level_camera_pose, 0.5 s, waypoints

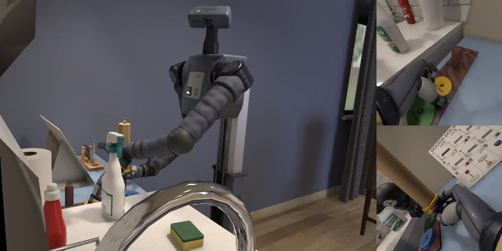R -256 464 1285, -5 3 -100, -99 -16 4, 22, tips 15 28 124, 21 65 126, 6 66 126, -11 63 122, -28 61 109. L -333 499 1103, -48 88 -1, -2 0 100, 53, tips 15 0 124, 15 -92 125, 6 -44 74, -10 -40 66, -21 -39 60. Base. Camera 535, 1 17 99, 100 -7 0
R436616571495503400401484504022t500500500i500500500m500500500r500500500l500500500 L417625526452588499498500600053t500500500i500500500m500500500r500500500l500500500 B500500500

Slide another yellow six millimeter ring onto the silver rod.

R436617572496503400401485504006t499530488i499481493m500493498r500496499 L417628526453588500499500600046t500497500i500502500 B500500499
